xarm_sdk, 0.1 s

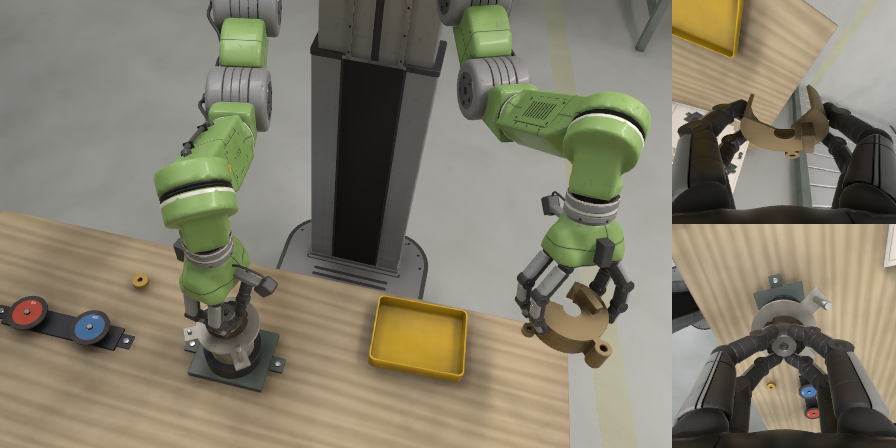R 577 -83 141, 0 0 -100, 98 -19 0, 9, tips 18 -13 147, 18 12 147, -18 8 147, -18 -10 147. L 483 377 197, 34 15 -93, -43 90 -1, 80, tips 18 49 146, 18 -47 147, -18 -47 147, -18 49 147. Base. Camera 941 148 859, -61 -13 -78, -25 97 3
right.set_servo_cartesian([576.9, -82.7, 140.9, 179.9, -0.1, 79.2])
right.set_gripper_position(60)
right.move_thumb(18.3, -12.6, 146.6)
right.move_index(18.4, 12.3, 147.4)
right.move_middle(-18.4, 8.0, 147.0)
right.move_ring(-18.4, -9.8, 147.4)
left.set_servo_cartesian([483.3, 377.2, 196.7, -179.5, 21.9, -154.3])
left.set_gripper_position(542)
left.move_thumb(17.8, 48.9, 146.2)
left.move_index(18.4, -47.4, 146.5)
left.move_middle(-18.4, -47.5, 146.5)
left.move_ring(-18.4, 49.3, 146.5)
base.move(0.0, 0.0, 0.0)

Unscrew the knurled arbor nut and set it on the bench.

right.set_servo_cartesian([576.8, -82.3, 141.0, 180.0, -0.1, 107.6])
right.set_gripper_position(0)
right.move_thumb(18.3, -8.6, 145.6)
right.move_index(18.4, 4.3, 144.4)
right.move_middle(-18.4, 4.0, 145.0)
right.move_ring(-18.4, -1.8, 144.4)
left.set_servo_cartesian([483.3, 377.1, 197.4, -179.5, 22.0, -154.3])
left.set_gripper_position(440)
left.move_thumb(16.7, 17.7, 140.6)
left.move_index(22.4, 3.6, 132.5)
left.move_middle(-14.4, 3.5, 132.5)
left.move_ring(-14.4, -3.7, 131.5)
base.move(-0.1, -0.1, 0.0)
